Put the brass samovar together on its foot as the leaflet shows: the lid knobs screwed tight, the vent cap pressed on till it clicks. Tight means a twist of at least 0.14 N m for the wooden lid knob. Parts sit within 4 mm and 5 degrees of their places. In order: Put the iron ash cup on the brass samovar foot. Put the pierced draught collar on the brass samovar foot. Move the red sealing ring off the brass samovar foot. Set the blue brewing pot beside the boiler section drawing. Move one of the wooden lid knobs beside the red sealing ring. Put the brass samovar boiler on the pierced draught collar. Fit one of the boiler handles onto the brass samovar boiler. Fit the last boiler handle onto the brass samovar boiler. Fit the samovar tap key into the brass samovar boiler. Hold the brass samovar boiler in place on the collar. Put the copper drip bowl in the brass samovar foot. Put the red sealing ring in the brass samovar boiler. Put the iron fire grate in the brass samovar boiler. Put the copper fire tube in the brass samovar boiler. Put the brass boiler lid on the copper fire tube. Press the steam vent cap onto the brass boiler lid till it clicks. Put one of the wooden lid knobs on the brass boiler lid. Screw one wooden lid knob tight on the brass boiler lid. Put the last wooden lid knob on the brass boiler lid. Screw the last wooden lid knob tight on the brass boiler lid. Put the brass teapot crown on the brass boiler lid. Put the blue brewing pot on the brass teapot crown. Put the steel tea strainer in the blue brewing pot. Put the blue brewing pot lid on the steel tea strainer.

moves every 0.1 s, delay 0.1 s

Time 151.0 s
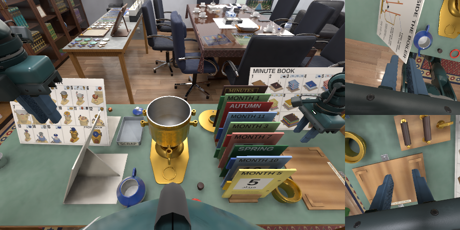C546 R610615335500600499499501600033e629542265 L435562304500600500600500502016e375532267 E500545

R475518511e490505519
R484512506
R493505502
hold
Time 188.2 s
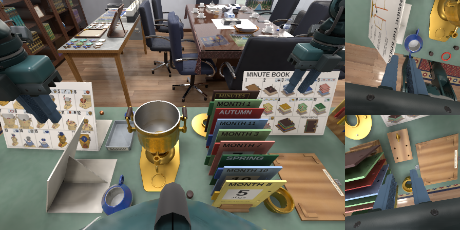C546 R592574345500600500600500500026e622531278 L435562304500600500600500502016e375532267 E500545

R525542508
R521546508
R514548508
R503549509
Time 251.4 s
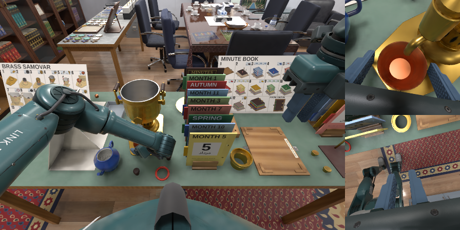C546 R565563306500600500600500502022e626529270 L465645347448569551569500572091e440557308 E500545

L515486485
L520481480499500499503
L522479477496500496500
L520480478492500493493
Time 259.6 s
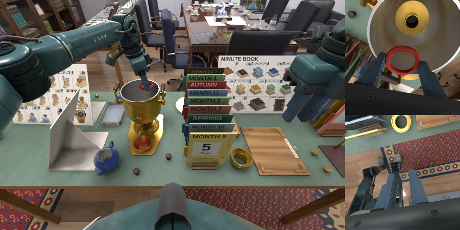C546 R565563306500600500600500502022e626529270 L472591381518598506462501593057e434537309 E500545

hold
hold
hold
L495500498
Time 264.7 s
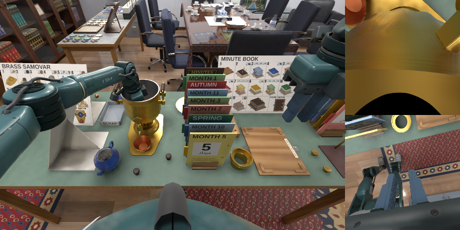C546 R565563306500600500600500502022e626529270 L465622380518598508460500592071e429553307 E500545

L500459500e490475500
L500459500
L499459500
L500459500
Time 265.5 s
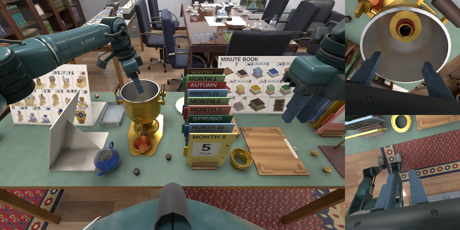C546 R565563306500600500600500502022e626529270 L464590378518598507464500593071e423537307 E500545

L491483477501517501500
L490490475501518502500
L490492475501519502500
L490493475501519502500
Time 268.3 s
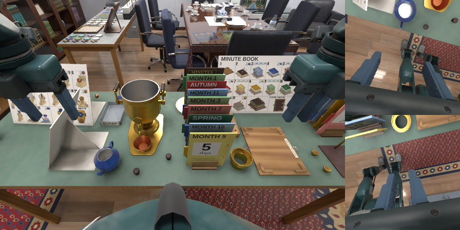C546 R565563306500600500600500502022e626529270 L436563306500600500600500504071e376529267 E500545

L499499498500502500500e499497497
hold
L500501500
E502500
E516501
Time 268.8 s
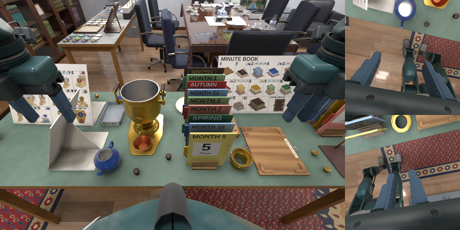C546 R565563306500600500600500502022e626529270 L435563305500600500600500501071e375528265 E500545

E543502
E577505
E609507
E633508
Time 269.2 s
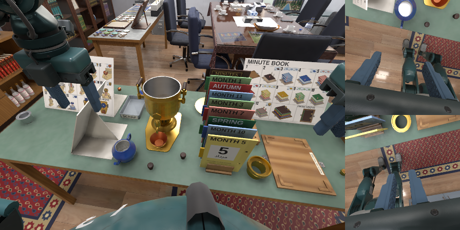C547 R583563287500600500597500476022e633529236 L458563320500600500597500475071e389528297 E515546

E644509
E643509
E628508
E601506
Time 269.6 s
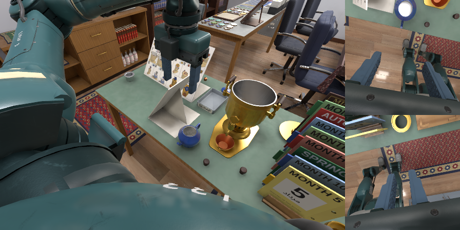C548 R602562237500600500571500429022e618528168 L511562329500600500570500429071e440527345 E546548

E566504
hold
hold
hold
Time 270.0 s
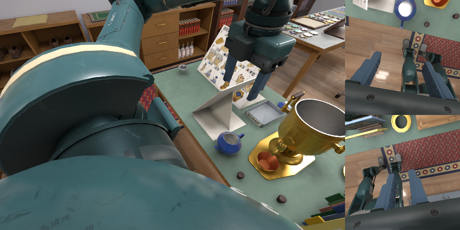C549 R600561208500600500548500412022e596528137 L539562323501600500547500412071e476527358 E563549

hold
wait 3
E489500
E466498
E433496
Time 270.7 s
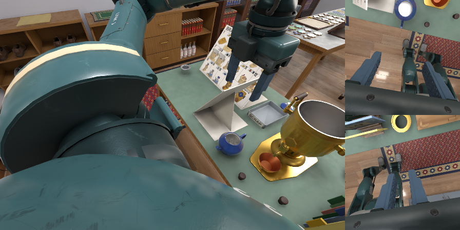C550 R600561208500600500548500412022e596528137 L539562322501600500547500412071e476527358 E563549

E400493
E373492
E358491
E355491
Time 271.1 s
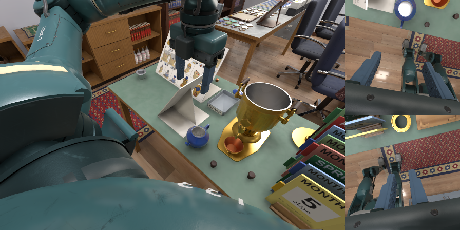C548 R599562252500600500580500441022e626528185 L496562329500600500580500440071e424527335 E538547

E366491
E389493
E423495
hold
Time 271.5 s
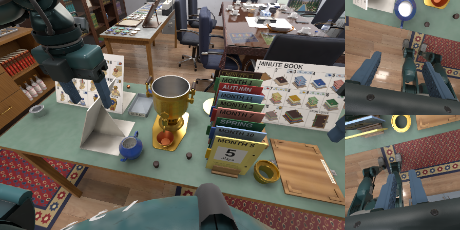C546 R575563296500600500599500487022e631529251 L447563314500600500599500486071e382528284 E508545

hold
hold
hold
hold
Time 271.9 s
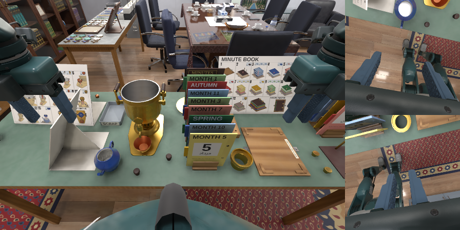C546 R565563306500600500600500502022e626529270 L435563305500600500600500501071e375528265 E500545

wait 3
B500502500
B500503500
B500505500
B500506500
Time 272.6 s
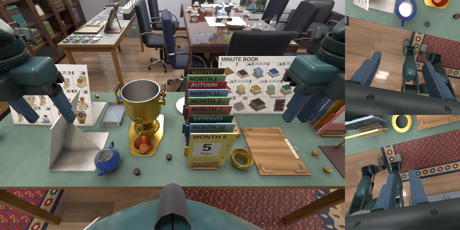C546 R565563306500600500600500502022e626529270 L435563305500600500600500501071e375528265 E500545

B500508500
B499509500
B499511500
B499512500
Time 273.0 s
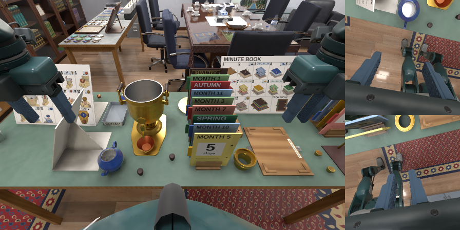C546 R565563306500600500600500502022e627529270 L435563305500600500600500501071e375528265 E500545

B500514500
B500515500
B499517500
B499519500
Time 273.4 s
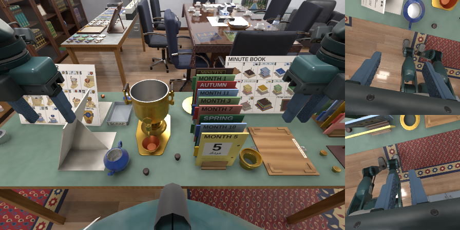C546 R565563306500600500600500502022e627529270 L435563305500600500600500501071e376528265 E500545

B499520500
B499521500
B499522500
B499524500
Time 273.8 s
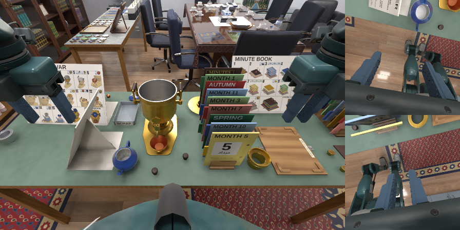C546 R565563306500600500600500502022e627529270 L435563305500600500600500501071e376528265 E500545

B499525500
B499527500
B499528500
B499529500
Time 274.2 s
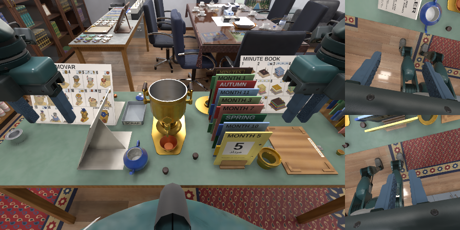C546 R565563306500600500600500502022e628529270 L435563305500600500600500501071e376528265 E500545

B498530500
B498531500
B498532500
B499533500
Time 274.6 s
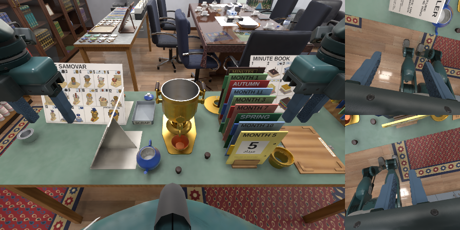C546 R565563306500600500600500502022e626529270 L435563305500600500600500501071e375528265 E500545

B499535500
B499535500
B498536500
B498537500
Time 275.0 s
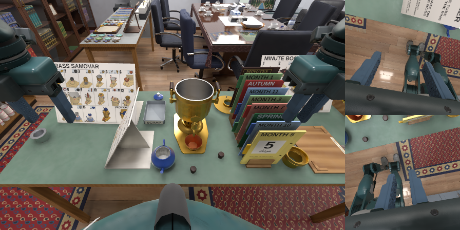C546 R565563306500600500600500502022e628529270 L435563305500600500600500501071e377528265 E500545

B498538500
B498538500
B498538500
B498540500
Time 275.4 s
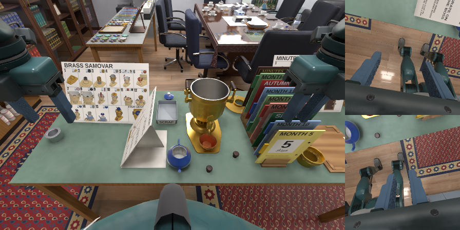C546 R565563306500600500600500502022e626529270 L435563305500600500600500501071e375528265 E500545

B499540500
B499540500
B498541500
B498541500
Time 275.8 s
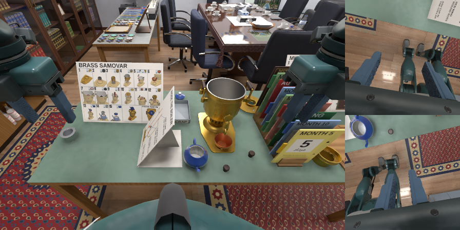C546 R565563306500600500600500502022e628529270 L435563305500600500600500501071e377528265 E500545

B498542500
B498541500
B498542500
B498542500
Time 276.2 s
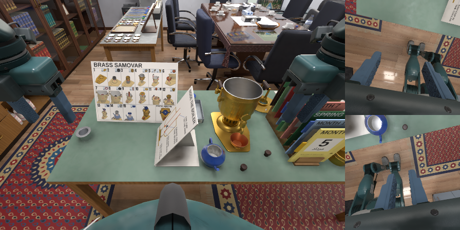C546 R565563306500600500600500502022e628529270 L435563305500600500600500501071e377528265 E500545

B498542500
B498542500
B498542500
B498541500
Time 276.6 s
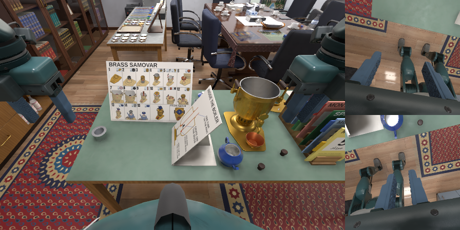C546 R565563306500600500600500502022e628529270 L435563305500600500600500501071e377528265 E500545

B498541500
B498541500
B498541500
B498541500
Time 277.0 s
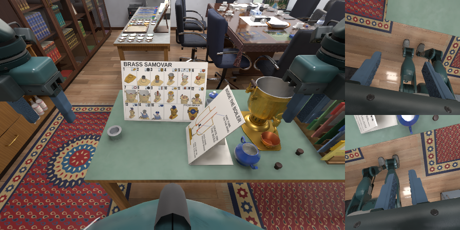C546 R565563306500600500600500502022e628529270 L435563305500600500600500501071e377528266 E500545

B498540500
B498539500
B499539500
B499539500
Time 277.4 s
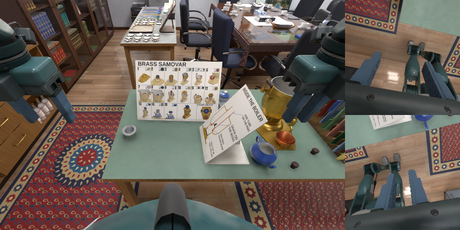C546 R565563306500600500600500502022e626529270 L435563305500600500600500501071e375528265 E500545

B498538500
B498536500
B498536500
B499535500
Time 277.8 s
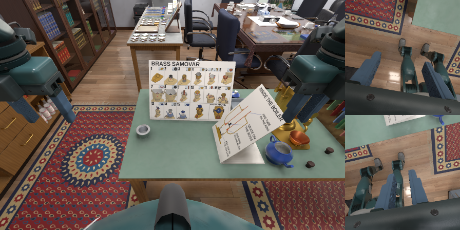C545 R565563306500600500600500502022e628529270 L435563305500600501600500501071e377528266 E500545

B499534500
B498533500
B498533500
B498531500
